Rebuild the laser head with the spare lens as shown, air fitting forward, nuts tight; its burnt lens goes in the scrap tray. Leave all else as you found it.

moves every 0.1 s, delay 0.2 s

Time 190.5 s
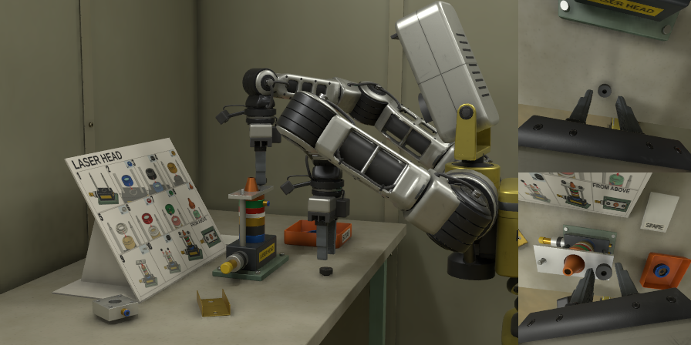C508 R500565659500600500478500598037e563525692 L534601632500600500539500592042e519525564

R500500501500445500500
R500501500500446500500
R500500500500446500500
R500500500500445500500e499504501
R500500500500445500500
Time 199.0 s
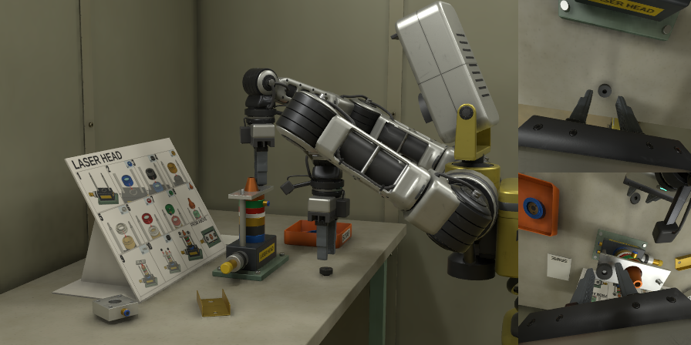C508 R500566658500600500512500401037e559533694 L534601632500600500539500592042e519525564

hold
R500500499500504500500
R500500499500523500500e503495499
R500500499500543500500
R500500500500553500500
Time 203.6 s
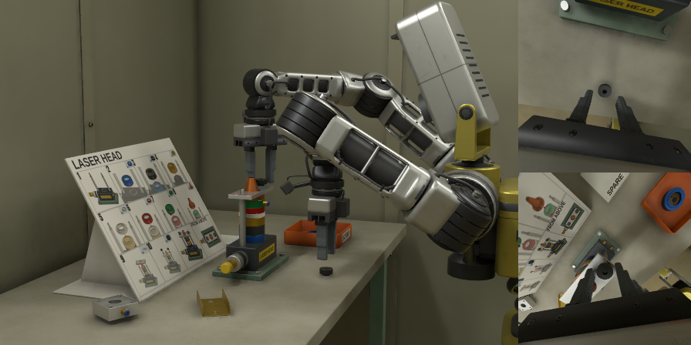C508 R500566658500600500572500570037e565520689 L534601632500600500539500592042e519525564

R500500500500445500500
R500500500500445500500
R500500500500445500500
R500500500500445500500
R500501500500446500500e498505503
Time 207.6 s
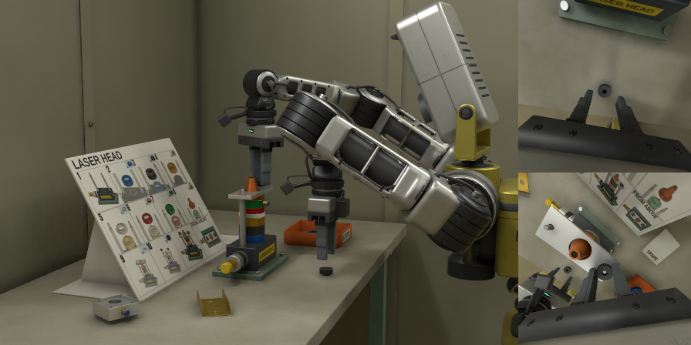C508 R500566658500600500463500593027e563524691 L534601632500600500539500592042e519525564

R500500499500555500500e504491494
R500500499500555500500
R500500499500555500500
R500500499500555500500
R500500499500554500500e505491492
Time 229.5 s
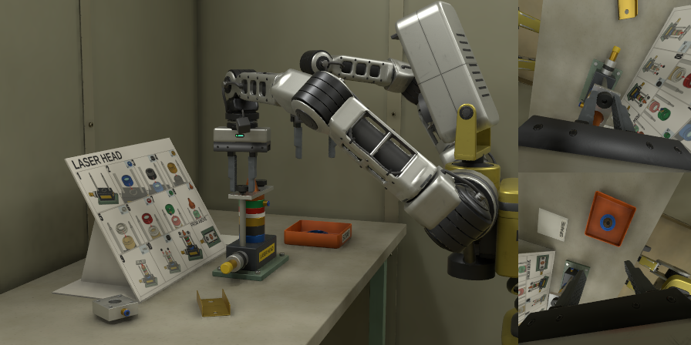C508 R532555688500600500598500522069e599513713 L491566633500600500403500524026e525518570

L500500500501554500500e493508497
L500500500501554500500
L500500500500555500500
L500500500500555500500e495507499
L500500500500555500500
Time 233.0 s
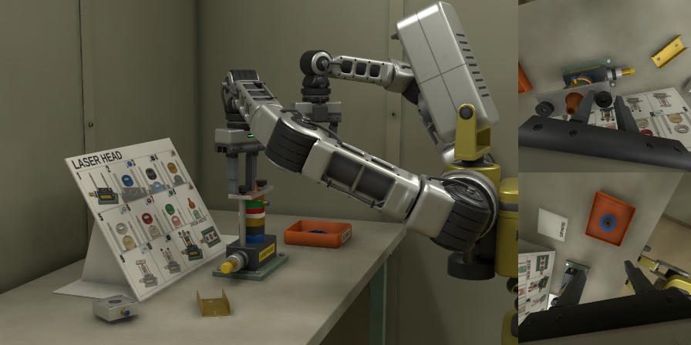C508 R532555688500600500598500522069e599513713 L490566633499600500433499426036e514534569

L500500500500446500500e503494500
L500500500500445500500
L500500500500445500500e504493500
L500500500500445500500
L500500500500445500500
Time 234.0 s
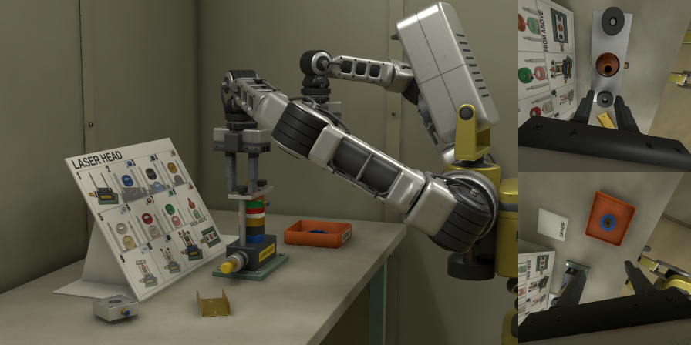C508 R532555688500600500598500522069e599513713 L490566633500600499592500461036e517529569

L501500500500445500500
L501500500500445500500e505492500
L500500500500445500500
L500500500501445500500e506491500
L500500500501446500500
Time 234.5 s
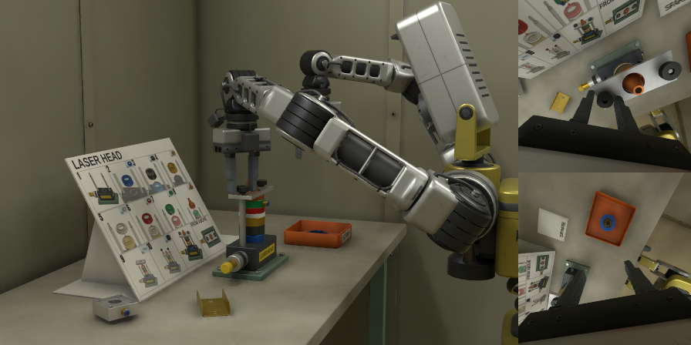C508 R532555688500600500598500522069e599513713 L491566633500600500581500558036e520525569

L500499500500446500500
L500500500500445500500e507491503
L499500500500445500500
L500500500500445500500
L500500500500445500500
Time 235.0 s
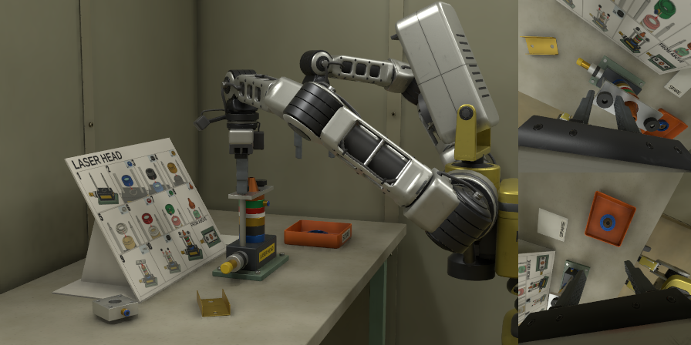C508 R532556688500600500598500522069e599513713 L490566633500600500492500600036e523520569

L500500500500446500500
L500500500500446500500e501498500
L500500500500449500500
L500500500500468500500
L500500500500488500500
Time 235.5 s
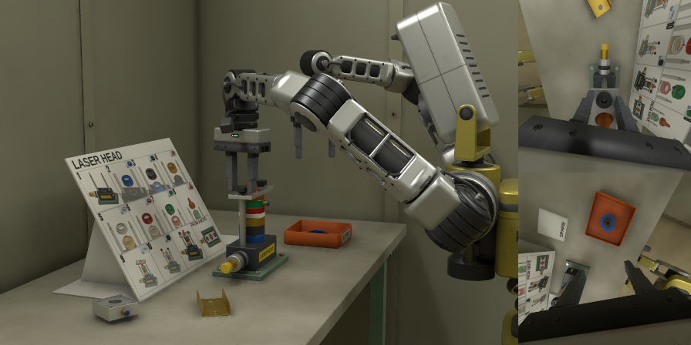C508 R532555688500600500598500522069e599513713 L490566633500600500411500546036e525518570

hold
hold
L500500500501501500463
L500500500501504500500
L500500500500523500500
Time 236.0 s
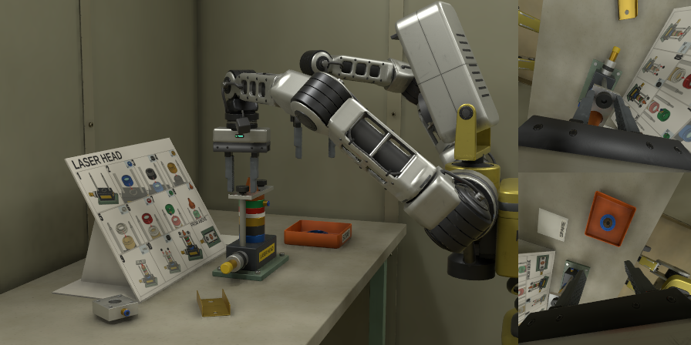C508 R532555688500600500598500522069e599513713 L490566633500600500402500518036e526517570

L499500500500543501500
L500500500500553500500
L500500500500555500500e493508498
L500500500500555500500
L500500500500555500500
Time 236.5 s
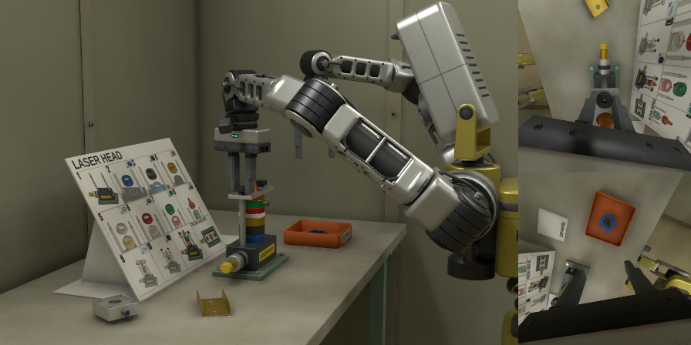C508 R532555688500600500598500522069e599513713 L491566633500600500425500566026e523521569

L500500500500554500500e495508499
L500500500500554500500
L500500500500555500500e496507499
L500500499500555500500
L500500499500555500500
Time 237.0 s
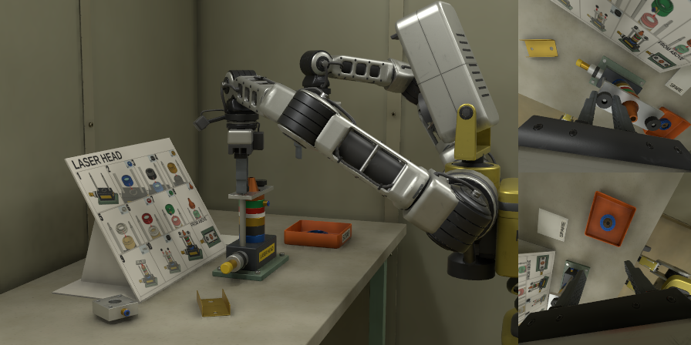C508 R532556688500600500598500521069e599513713 L490566633500600500516500599026e520525568

L500500499500555500500e497506500
L500500499500555500500
L500500499500554500500
L500500499500554500500e497505500
L500500499500555500500
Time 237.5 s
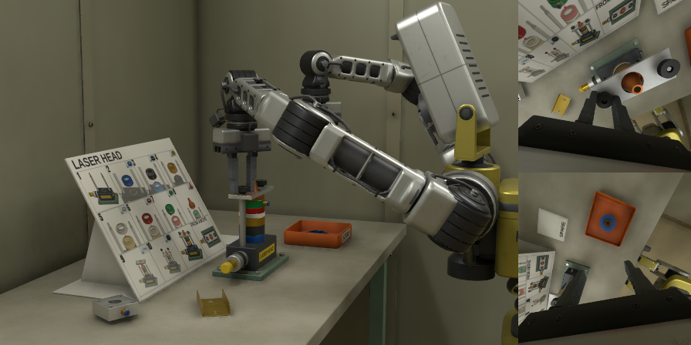C508 R532556688500600500598500522069e599513713 L491566633500600500593500537026e517529569

L499500499500555500500
L499500499500555500500e497505500
L499500499500555500500
L499500499500555500500
L499500499500554500500e498504501
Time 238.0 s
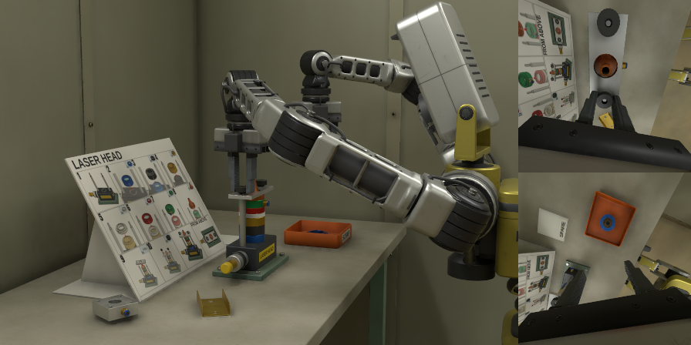C508 R532555688500600500598500522069e599513713 L491566633500600500580500440026e516532569

L499500499500554500500e501498500
L499500499500555500500e502496499
L499500499500555500500
L499500499500555501500
L499500500500551501500e498503500
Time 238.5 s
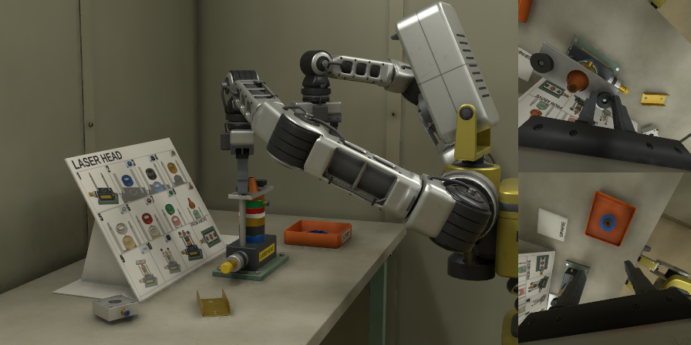C508 R532556688500600500598500522069e599513713 L491567633500600500490500400026e515533569

L499500500500532500500
hold
hold
hold
L499500500500500500510
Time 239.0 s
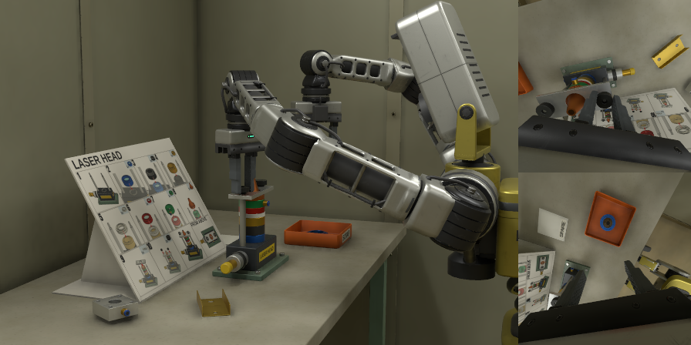C508 R532555688500600500598500522069e599513713 L491567633500600500429500430026e514535569

hold
hold
hold
L500500500500487500500
L500500500500466500500
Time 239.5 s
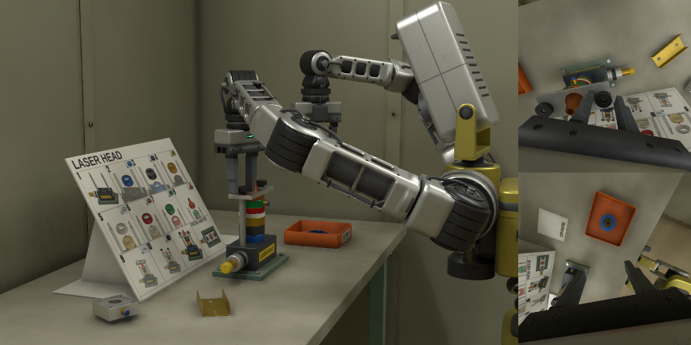C508 R532555688500600500598500522069e599513713 L490567633500600500428500430036e514535569

L500500500500451500500e503494500
L500500500500446500500
L500499500500445500500
L500500500500445500500e503493500
L500500500500445500500
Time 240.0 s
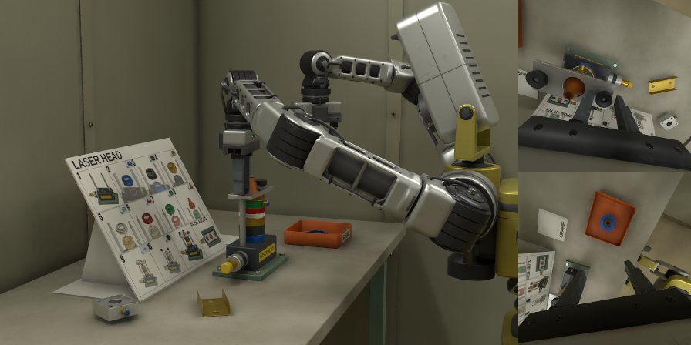C508 R532556688500600500598500521069e599513713 L490567633500600500484500401036e515533569

L501500500500445500500
L500500500500445500500e504493500
L500500500500445500500
L500499500500446500500
L500500500500446500500e504492501
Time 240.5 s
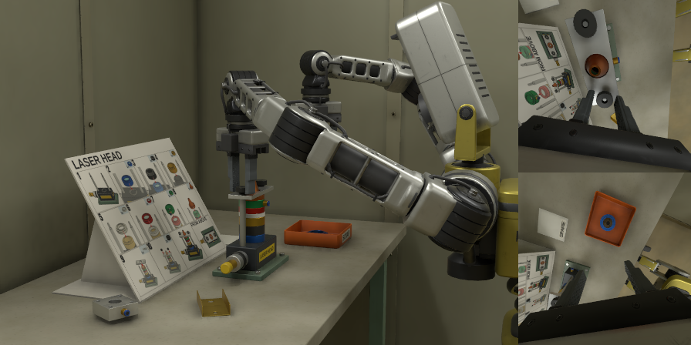C508 R532556688500600500598500522069e599513713 L490566633500600500583500443036e517529568

L500500500500445500500
L500500500500445500500
L500500500500445499500e505492501
L500499500500445499500
L500499500500445500500
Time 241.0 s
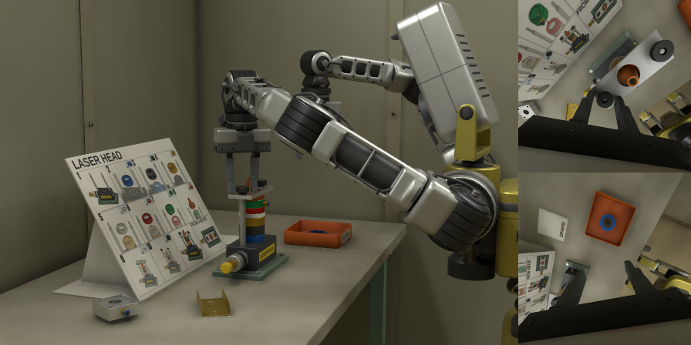C508 R532555688500600500598500522069e599513713 L490567633500600500595500531036e519527568

L500500500500446500500e506491500
L500500500500446500500
L500499500500445500500
L500500500500445500500e507491501
L500500500500445500500
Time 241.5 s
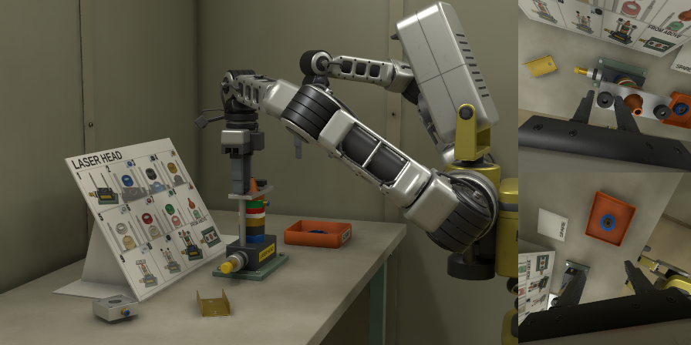C508 R532555688500600500598500522069e599513713 L490566633501600500523500597036e522522569

L500500500500445500500
L500500500500446500500
L500500500500446500500
L500500500500445500500e503497501
L500500500500457500500e499501500
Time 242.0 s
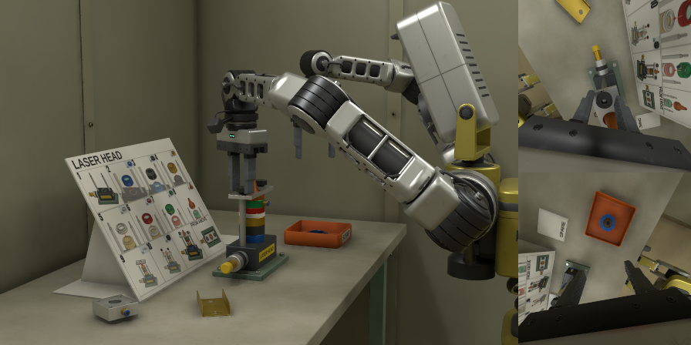C508 R532555688500600500598500522069e599513713 L490566633500600501429500570036e525518570

L500500500500479500500
hold
hold
L500500500500501500463
L500500500499504500500
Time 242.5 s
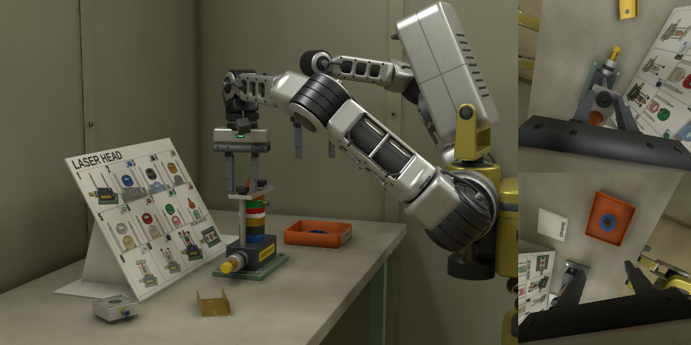C508 R532555688500600500598500522069e599513713 L491566633500600501402500518036e525518570

L499500500499523500500
L499500500500543500500
L499500500500553500500
L500500500500555500500e494507498
L500500500500555500500
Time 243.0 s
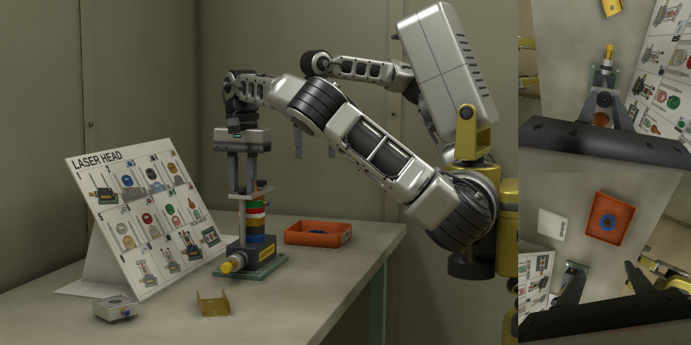C508 R532555688500600500598500522069e599513713 L491566633500600500418500557026e522521569

L500500500500555500500
L500500500500555500500e495507498
L500500500500554500500
L500500500500554500500
L500500500500555500500e496507499
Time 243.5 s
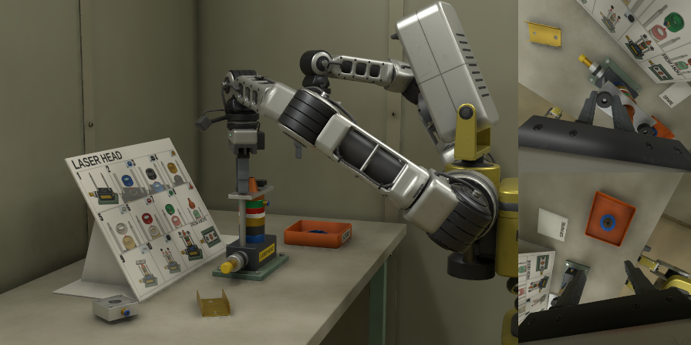C508 R532555688500600500598500522069e599513713 L490566633500600500507500600026e519525568

L500500499500555500500
L500500499500555500500
L500500499500555500500e497506500
L500500499500555500500
L500500499500555500500
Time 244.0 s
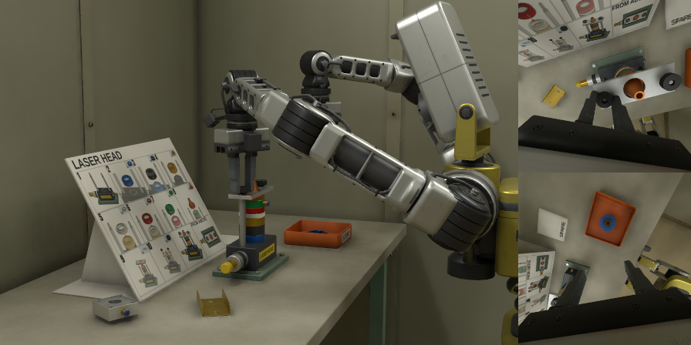C508 R532556688500600500598500521069e599513713 L491566633500600500589500546026e517529568

L500500499500555500500e497505501
L499500499500554500500
L499500499500554500500
L499500499500555500500e497505501
L499500499500555500500
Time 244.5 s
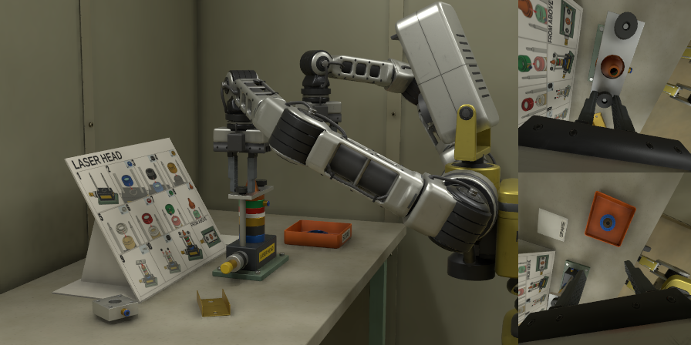C508 R532555688500600500598500522069e599513713 L491566633500600500586500449026e515533569

L499500499500555500500
L499500499500554500500e501499500
L499500499500554500500e503494499
L499500499500555500500
L499500499500555501500
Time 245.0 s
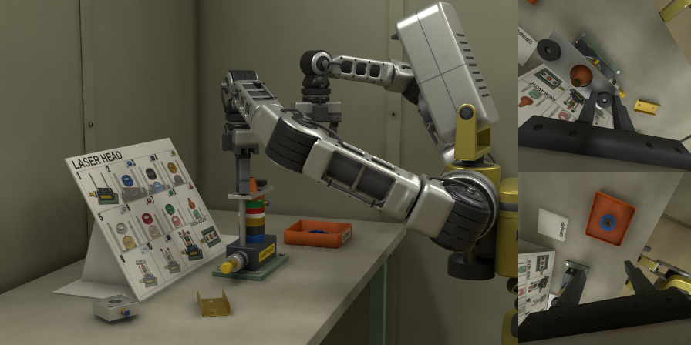C508 R532556688500600500598500521069e599513713 L491566633501600500511500401026e515534569

L499500500500551501500e499502500
L499500500500532500500
L499500500500512500500
hold
hold
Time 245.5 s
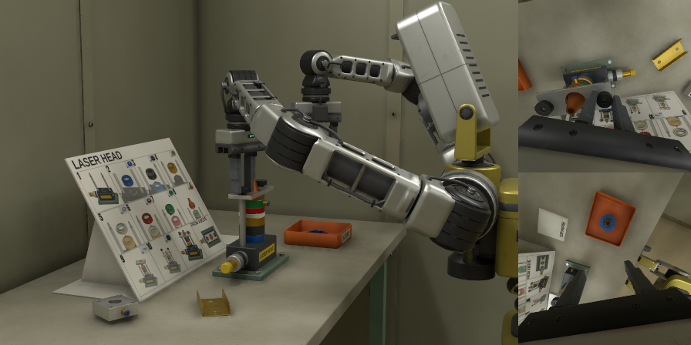C508 R532555688500600500598500522069e599513713 L491567633500600500430500429026e514535569

L499500500500499500510
hold
hold
hold
L500500500500496500500
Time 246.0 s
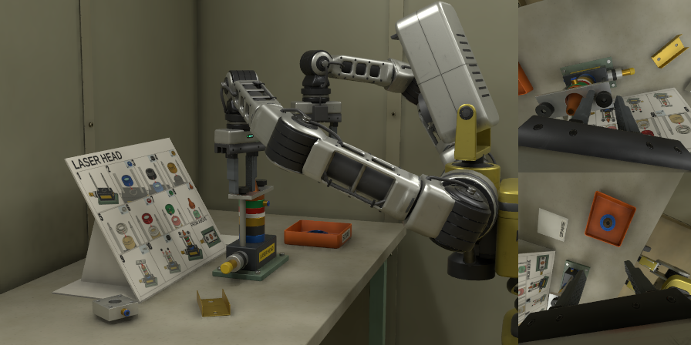C508 R532555688500600500598500522069e599513713 L490567633500600500429500430036e514535569

L500500500500477500500
L500500500500457500500
L500500500500447500500e502494499
L500500500500445500500
L501500500500445500500
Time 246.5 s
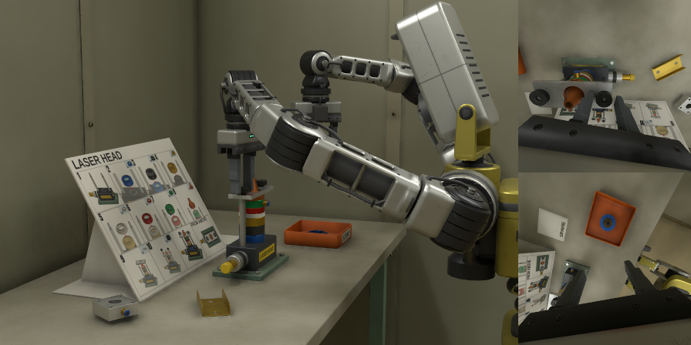C508 R532555688500600500598500522069e599513713 L490567633500600500464500407036e515534569

L500501500500446500500e503494499
L500500500500446500500
L500499500500445500500
L500500500500445500500e504493500
L500500500500445500500
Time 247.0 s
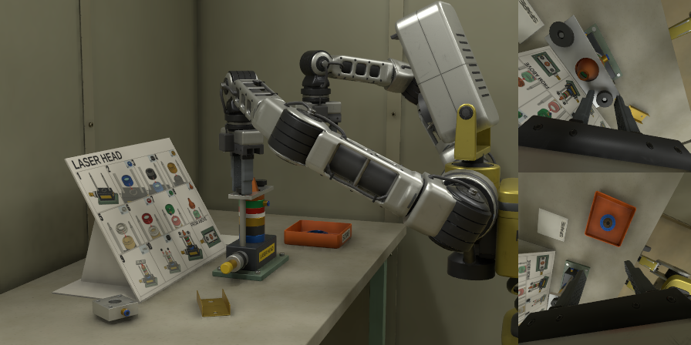C508 R532555688500600500598500521069e599513713 L490567633500600500561500421036e516531568

L501499500500445500500e504492500
L500500500500445500500
L500500500500446500500e504492501
L500501500500446499500
L500500500500445500500e505492501
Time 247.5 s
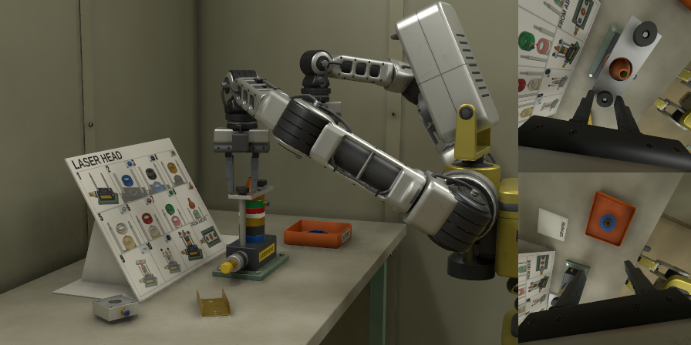C508 R532555688500600500598500522069e599513713 L491566633500600500600500501036e518528568

L500500500500445500500
L500499500500445500500e506491501
L500500500500445500500
L500500501500446500500
L500500500500446500500e507491502
